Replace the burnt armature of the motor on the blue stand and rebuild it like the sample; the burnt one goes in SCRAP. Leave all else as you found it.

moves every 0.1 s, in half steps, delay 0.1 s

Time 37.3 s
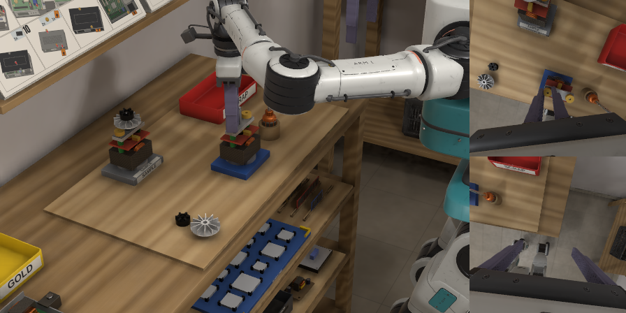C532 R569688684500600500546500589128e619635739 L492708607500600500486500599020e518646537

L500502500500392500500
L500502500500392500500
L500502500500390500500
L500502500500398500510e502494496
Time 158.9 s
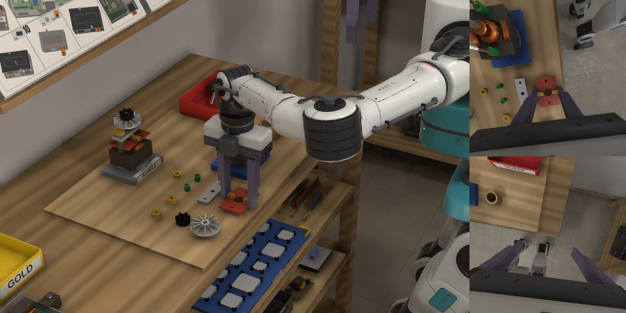C532 R569688684500600500546500589128e619635739 L495730575500600500587500450052e533652510

L501424504
L500412512e496470508
L501408523e486468519
L500412536
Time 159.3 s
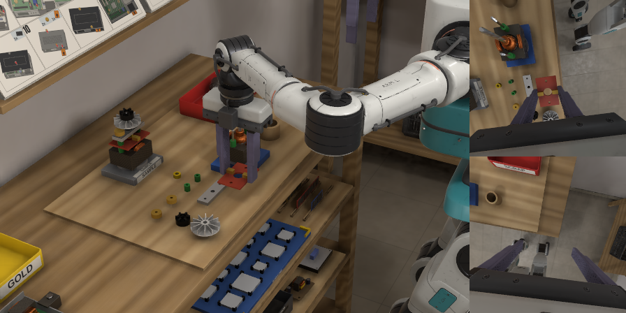C532 R569688684500600500546500589128e619635739 L495712577499600501587501450052e532647512

L501424552
L501432567
L501446578
L502462587
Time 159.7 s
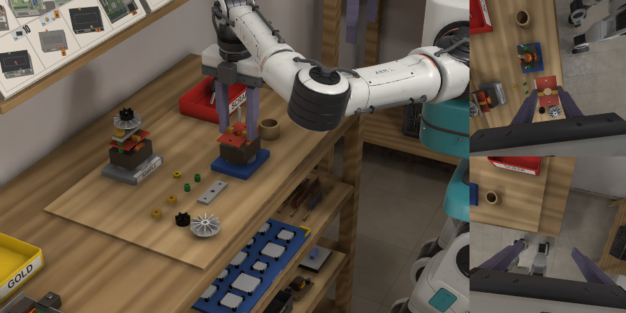C532 R569688684500600500546500589128e619635739 L495696590500600500587500450052e525641524

L502478590e468474579
L501490588e475478574
L500506569
L502520547
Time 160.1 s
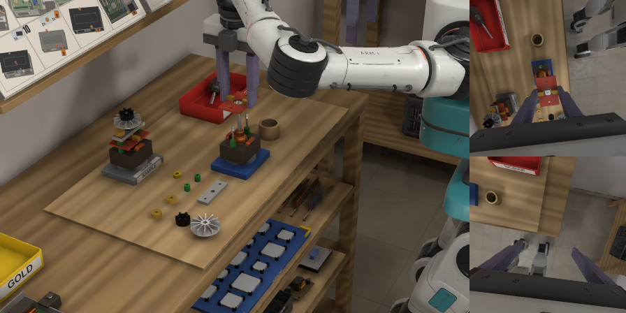C532 R570688684500600500546500589128e619635739 L496691609500600500587500450052e519637540

L501524523
L500522507
L500516500
hold
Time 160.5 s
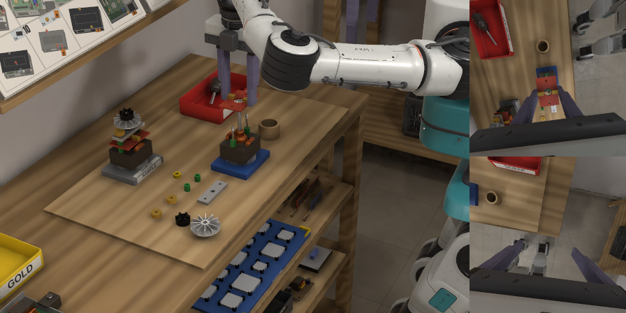C532 R569688684500600500546500589128e619635739 L496696614500600500587500450052e518639542

hold
L500498500
hold
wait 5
L500514500
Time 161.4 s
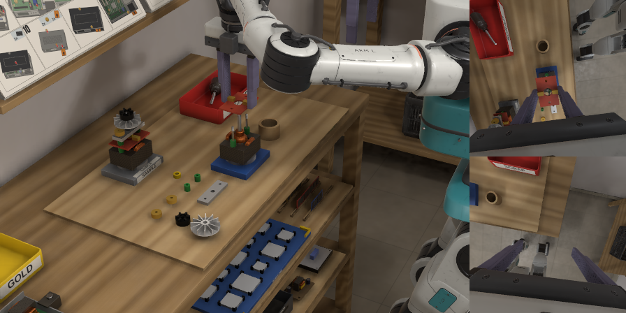C532 R570688684500600500546500589128e619635739 L496697613500600500587500450052e518639542

L501528502
L500538500
L500542500
L500534500
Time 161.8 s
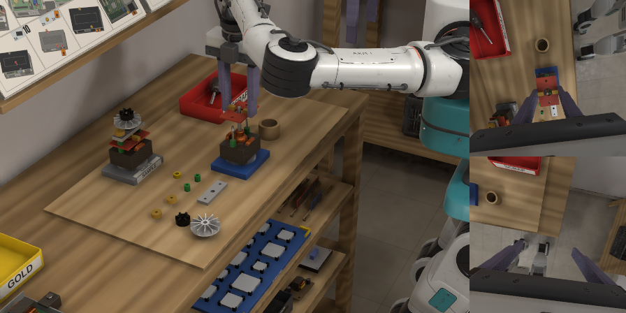C532 R569688684500600500546500589128e619635739 L496704614500600500587500450052e517642541

L500524500
hold
hold
L500500500
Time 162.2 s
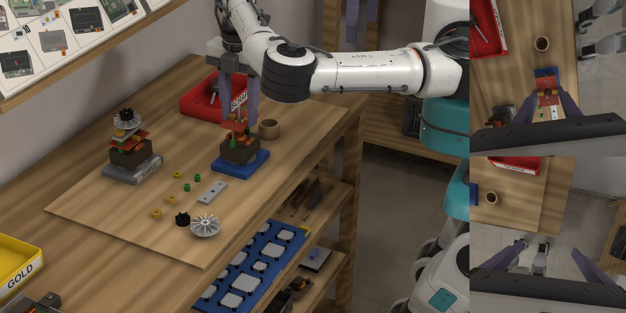C532 R569688684500600500546500589128e619635739 L496707614500600500587501450052e517643541

hold
L500502500
L500510500
L500520500
L500528500e499502503
L500530500
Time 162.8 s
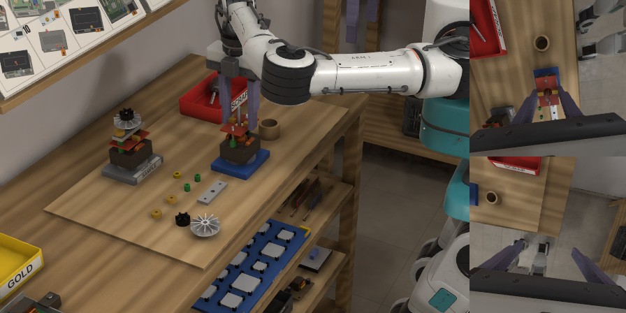C532 R569688684500600500546500589128e619635739 L496712613500600500587500450052e517644541

L498528501500500500500
L500524500
L500516500
hold
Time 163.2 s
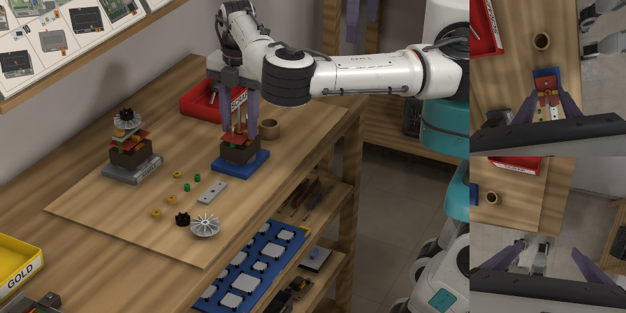C532 R570688684500600500546500589128e619635739 L496715614499600500587501450052e517646541

hold
L500506500
L500502500499500498515
L500500500
hold
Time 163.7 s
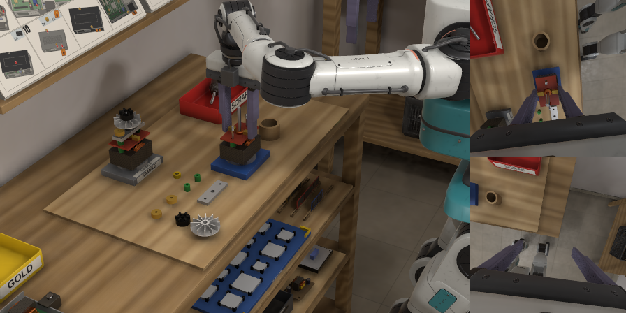C532 R570688684500600500546500589128e619635739 L496715614500600500587500450052e517646542

hold
hold
hold
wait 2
L500486500
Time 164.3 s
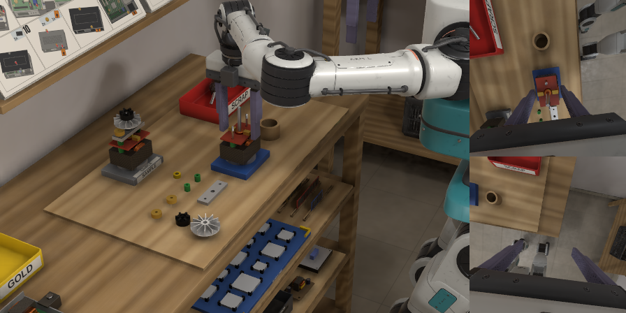C532 R569688684500600500546500589128e619635739 L496715614500600500587500450067e517646542

L500470500
L500448500
L500432500500498500500
L502426499500496500500
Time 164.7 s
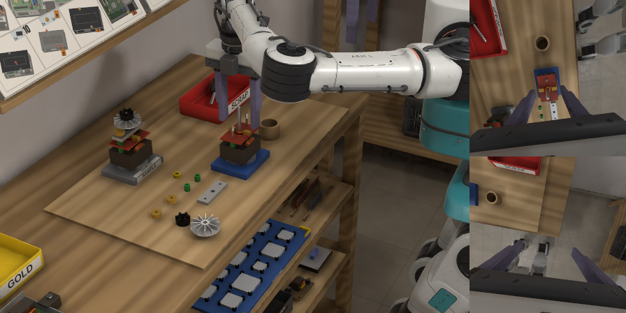C532 R569688684500600500546500589128e619635739 L496704614500600500587500451067e517642542

L497428499500492500460
L485448495500482500500e503472505
L469470489500468500500
L444490480500454500500
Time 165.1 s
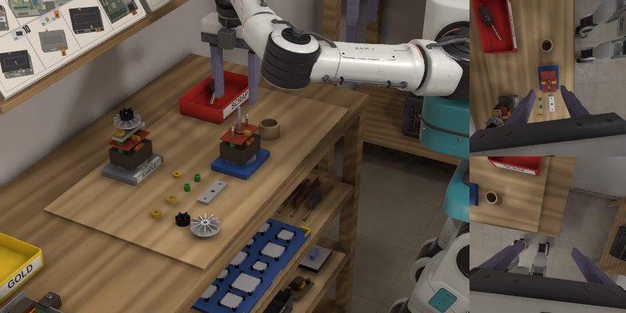C532 R570688684500600500546500589128e619635739 L493693613500600500593500464067e518637543

L421502471500444500500
L411518467500434500500
L410530468498424501500
L419550472498418501500e493514519
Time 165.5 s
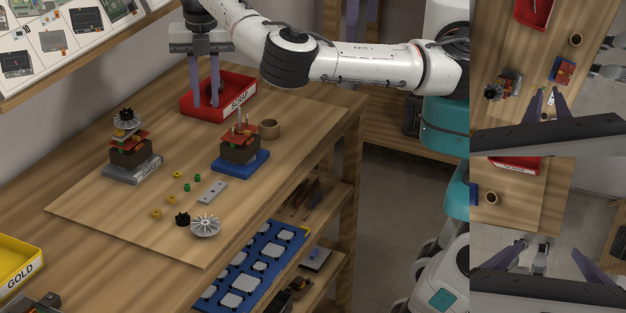C532 R570688684500600500546500589128e619635739 L474696606501600500599499514027e517639545

L431568476499414503500e494520513
L449586481499416503500
L466596489499422503500
L482592495501434502500
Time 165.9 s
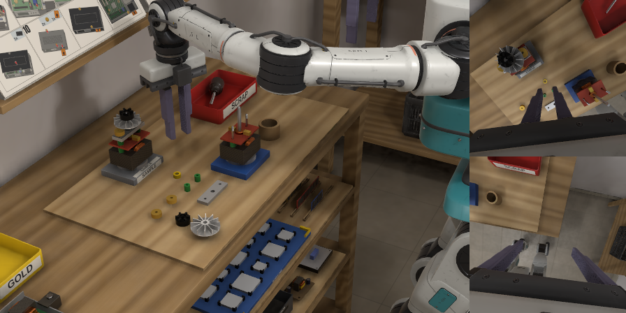C532 R569688684500600500546500589128e619635739 L463714602500600500572500570027e516646549

L493580497500448500500
L497558499500466500500
L499536503501484502500
L501516502
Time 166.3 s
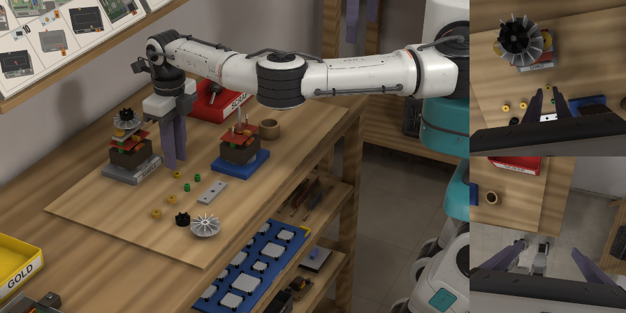C532 R569688684500600500546500589128e619635739 L462727601500600500549500587027e515652549

hold
hold
L500500500
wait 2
L500512500
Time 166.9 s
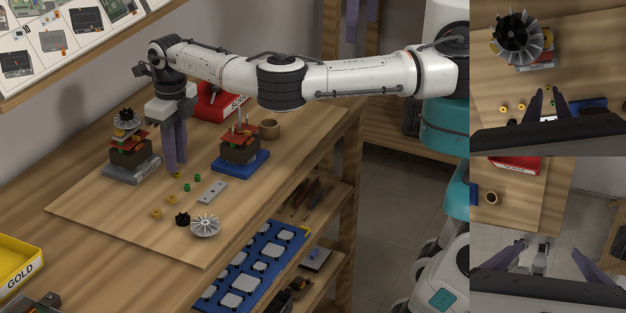C532 R570688684500600500546500589128e619635739 L462728601500600500549500587027e515652549

L498526501e497504507
L498530501
L500524500
L500514500
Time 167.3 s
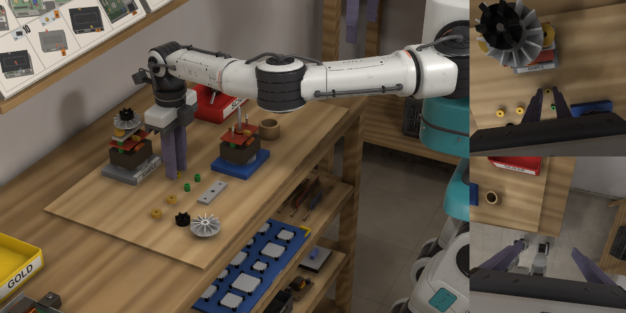C532 R569688684500600500546500589128e619635739 L462733601500600500550500587027e515654550

L500504500
hold
L500500500498500501483
hold
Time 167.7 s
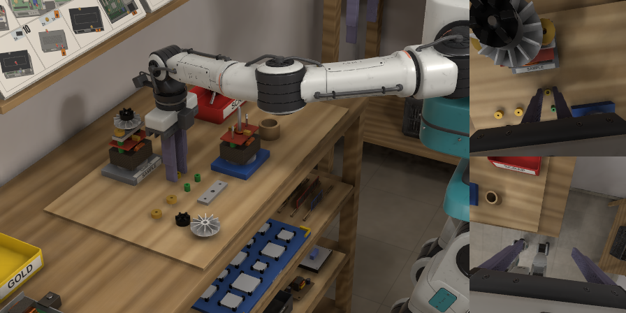C532 R570688684500600500546500589128e619635739 L461734601500600500549500587027e515654550

hold
hold
hold
hold
L500486500
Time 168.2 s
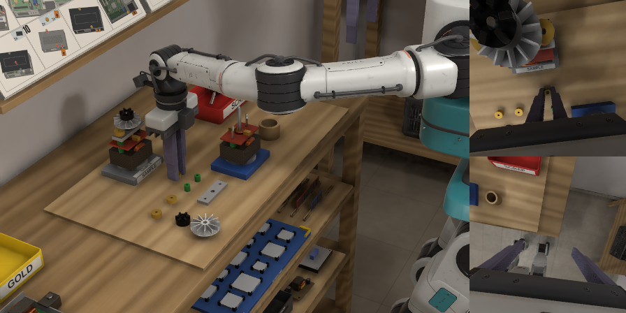C532 R570688684500600500546500589128e619635739 L461734601500600500550500587016e515654550

L500468500500500500504
L500444500
L503428501
L509410503
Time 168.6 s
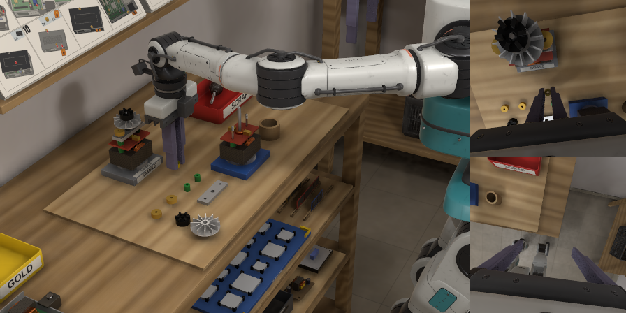C532 R569688684500600500546500589128e619635739 L462722602499600500550500587016e515649549

L518400505e504452495
L532400512e507450493
L550410517e508458490
L568426523
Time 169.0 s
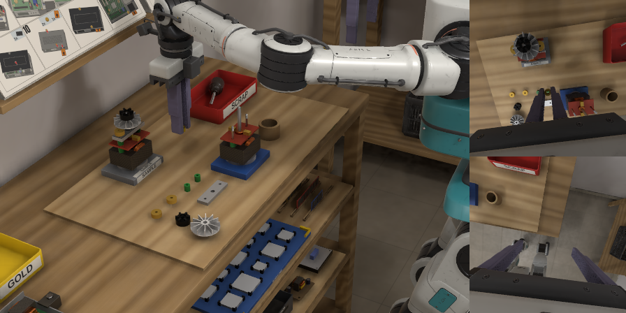C532 R570688684500600500546500589128e619635739 L469701604499600500550501587016e517639546

L581442528501500497500
L590462532
L593478532
L579498529
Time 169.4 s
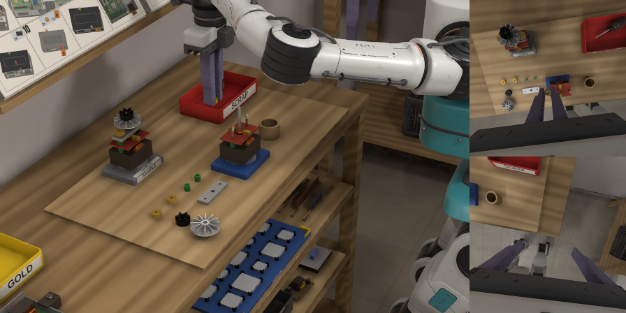C532 R570688684500600500546500589128e619635739 L488691611499600500550501587016e519635543

L559514521
L532526512e499504498
L509528503e499504498
L500518500
